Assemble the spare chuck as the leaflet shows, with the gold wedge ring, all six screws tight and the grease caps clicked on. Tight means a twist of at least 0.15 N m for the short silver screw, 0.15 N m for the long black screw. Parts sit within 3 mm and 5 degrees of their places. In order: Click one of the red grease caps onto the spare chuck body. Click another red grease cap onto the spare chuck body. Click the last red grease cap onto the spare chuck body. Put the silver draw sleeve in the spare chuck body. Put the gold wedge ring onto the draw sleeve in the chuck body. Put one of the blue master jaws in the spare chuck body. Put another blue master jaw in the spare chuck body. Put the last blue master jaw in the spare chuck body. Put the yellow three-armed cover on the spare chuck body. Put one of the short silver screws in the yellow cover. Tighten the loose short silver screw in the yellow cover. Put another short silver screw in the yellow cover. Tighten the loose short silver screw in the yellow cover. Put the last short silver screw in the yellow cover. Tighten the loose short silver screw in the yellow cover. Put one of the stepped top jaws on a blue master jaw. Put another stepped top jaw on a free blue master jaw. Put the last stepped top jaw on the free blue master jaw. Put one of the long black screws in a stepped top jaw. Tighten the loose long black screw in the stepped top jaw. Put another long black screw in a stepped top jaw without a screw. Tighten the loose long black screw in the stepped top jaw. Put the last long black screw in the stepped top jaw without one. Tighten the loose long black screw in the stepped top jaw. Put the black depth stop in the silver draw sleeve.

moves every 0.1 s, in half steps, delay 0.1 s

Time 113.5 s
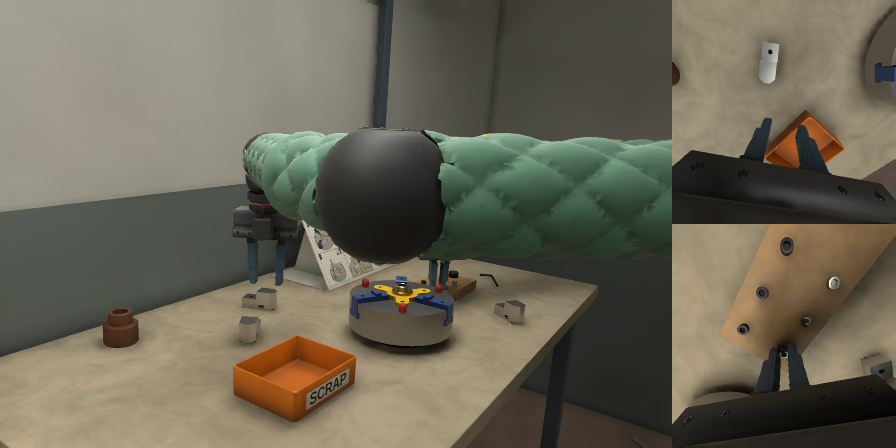C512 R565605564500600500599500516012e677527620 L474579486500600500599500489035e515518365

R503444501
R503450501
R502466499
R503482501
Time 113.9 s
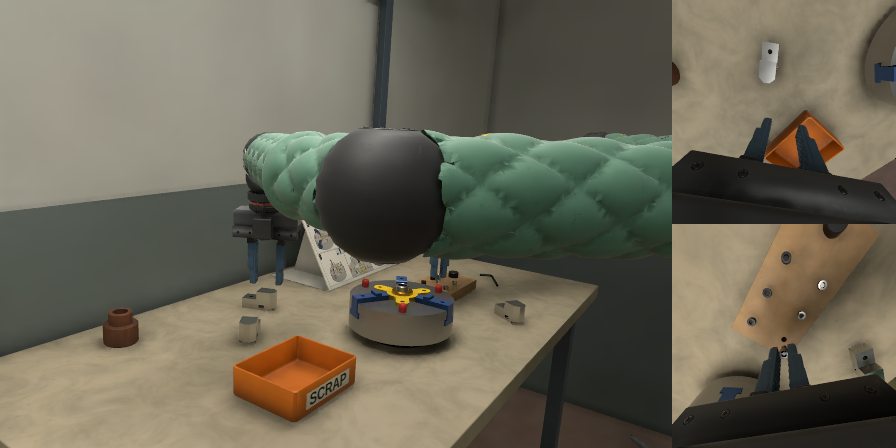C512 R565596564500600500599500516012e678523620 L474579486500600500599500489035e515518365

R503492501
hold
hold
R500482496501496502500
R494466490501488502500
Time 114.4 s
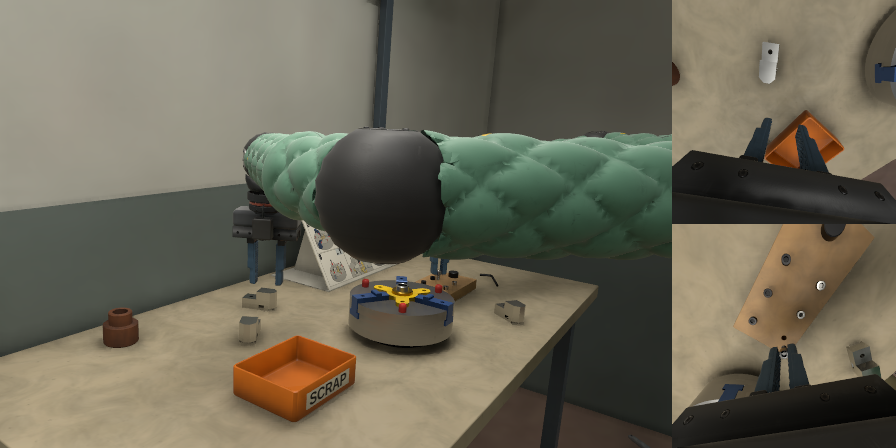C512 R565595564500600500599500516012e678522620 L474579486500600500599500489035e515518365

R476456474500468500500
R458450455500446500500e433480476 Le496506518
R442456439500428500500e418482469
R433464430500414500500e403490459
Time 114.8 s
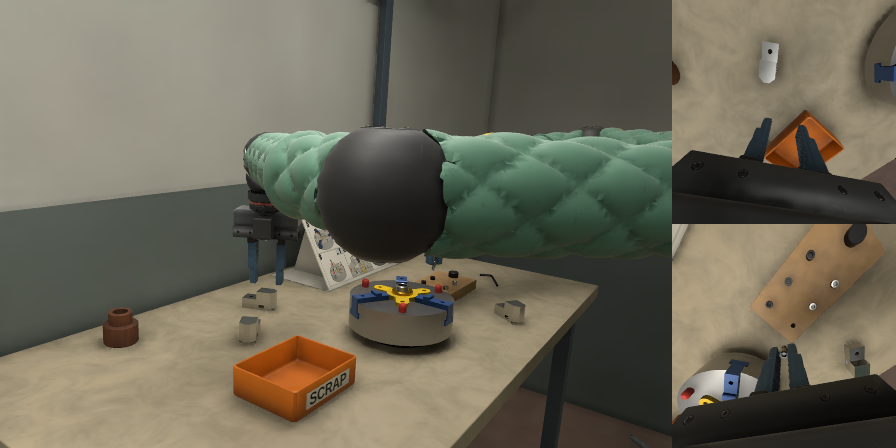C512 R560586558500600500592500539012e671518618 L474579486500600500599500489035e515518365

R428474426500408500500e400498453
R432480428500410500500e409500453
R433484427498408501500e405504446
R433488430499412503500
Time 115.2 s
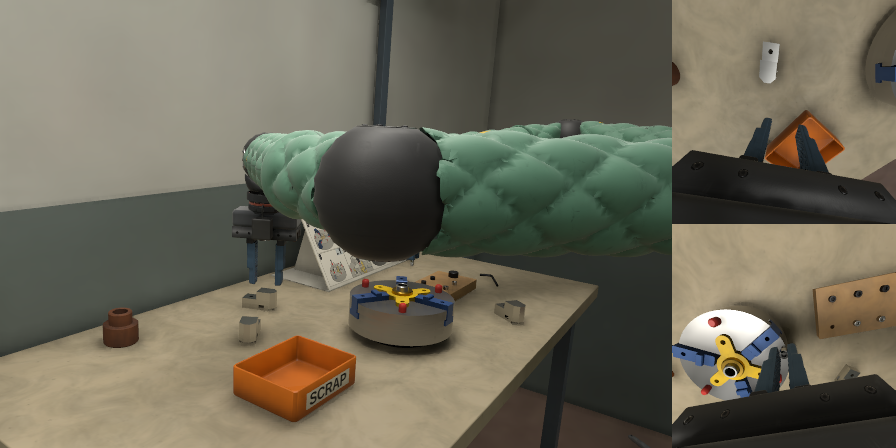C512 R544581543501600500548500588012e652515609 L474579486500600500599500489035e515517365

R437498434499418503500
R447512443501428502500
R465516462501452502500
R485520481500476500500
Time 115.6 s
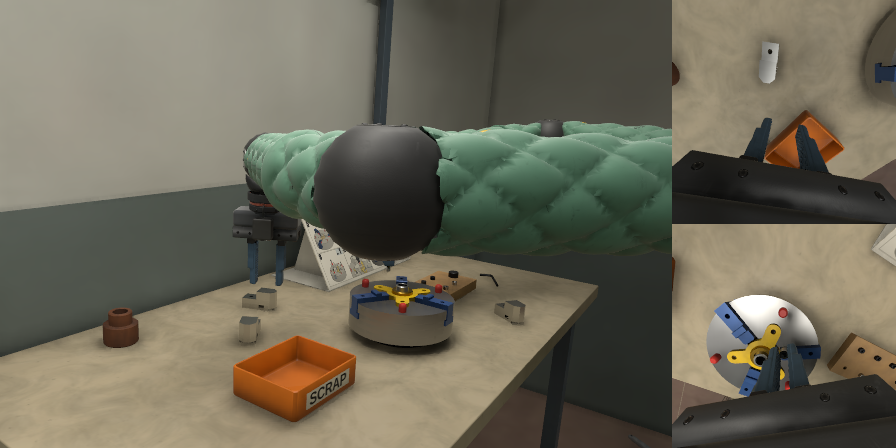C512 R530581528500600500489500599012e636516598 L474579486500600500599500489035e515517365

R499512494498490501500
hold
R503496501
R502498499
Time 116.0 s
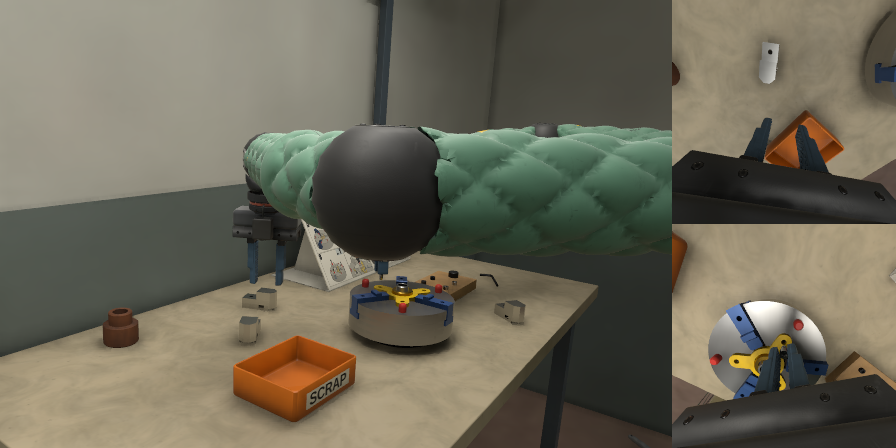C512 R528584526500600499477501597012e634518596 L474579486500600500599500489035e515516365

hold
hold
R503506501502500499500
R504516502
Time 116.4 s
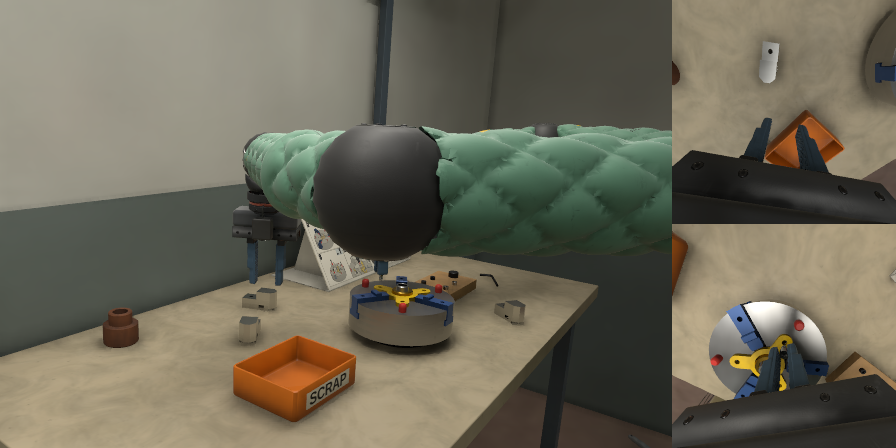C512 R528584525500600499478501597012e633518596 L474579486500600500599500489035e515517365

R503520501
R503518501501498502500
R503514501
R503510501
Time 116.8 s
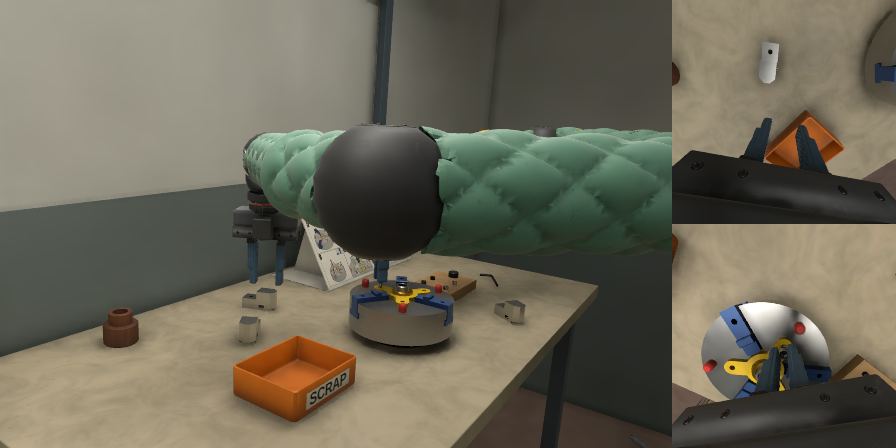C512 R528589526500600500477500597012e633520596 L474579486500600500599500489035e515517365

R503504501
hold
hold
R503500501500546500500
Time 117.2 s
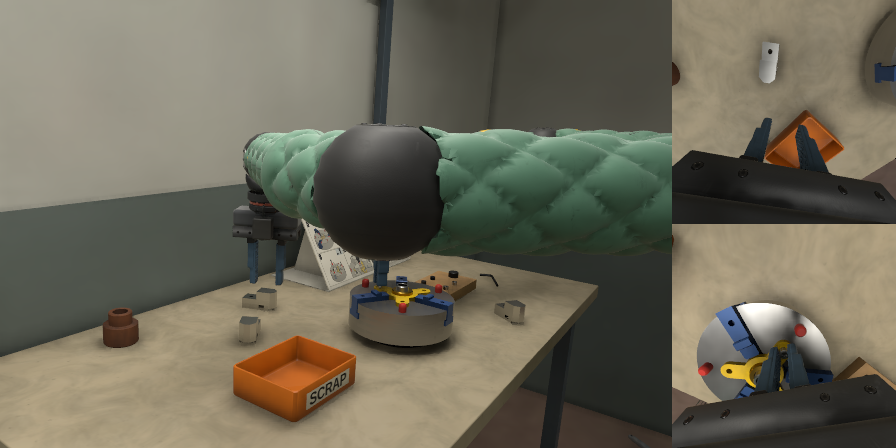C512 R528590526500600500477500597012e633521596 L474579486500600500599500489035e515517365

R503500501500592500500
R503500501500610500500
R503500501500608500500
R504500500500608500500
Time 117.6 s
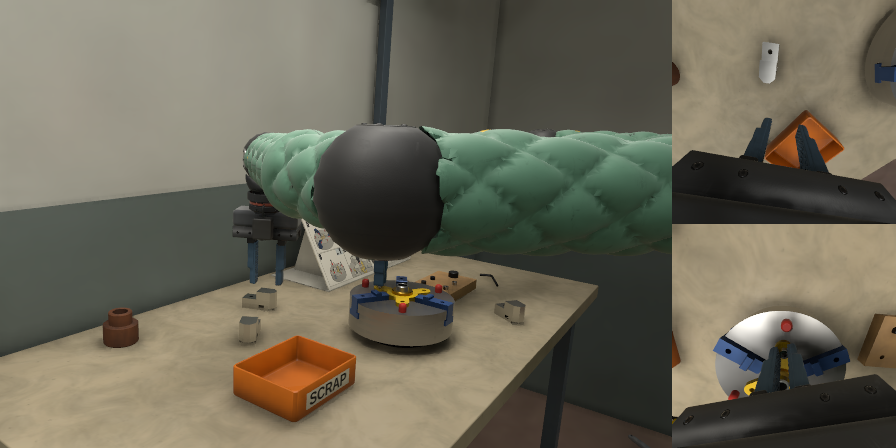C512 R528590526500600500539499592012e633522596 L474579486500600500599500489035e515517365

R504500500500610500500
R504500500500612500500e491510492
R504500500500610500500
R504500500500610500500
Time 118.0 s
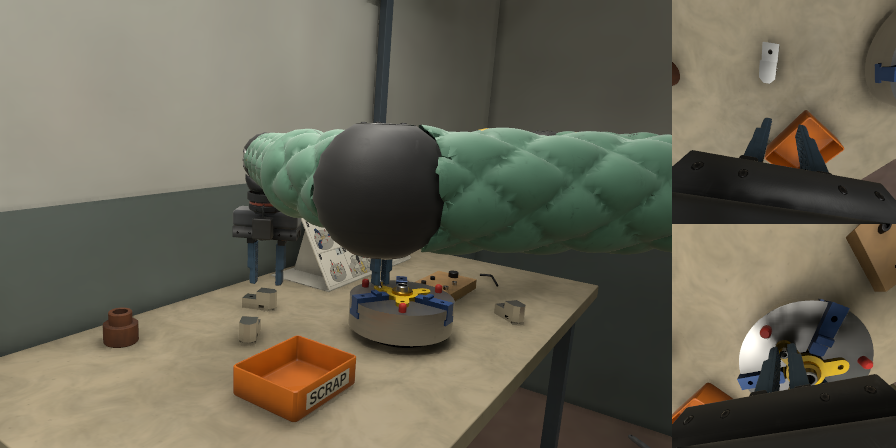C512 R528590526501600500594499534012e633523596 L474579486500600500599500489035e515516365

R504500500500608500500
R504500500500610500500
R504500500500610500500e492508493
R503500498500610500500
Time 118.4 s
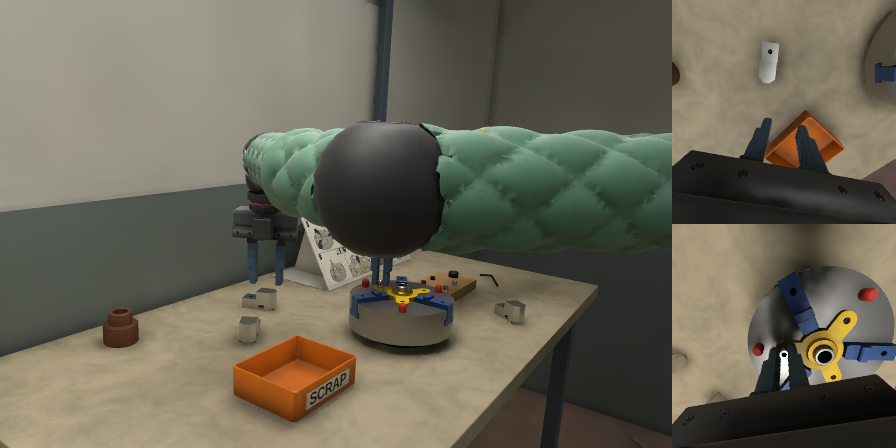C512 R528590526500600500589499455012e634524596 L474579486500600500599500489035e515516365

R503500498500612500500
R503500498500608500500
R503500498500610500500
R502500499500608500500
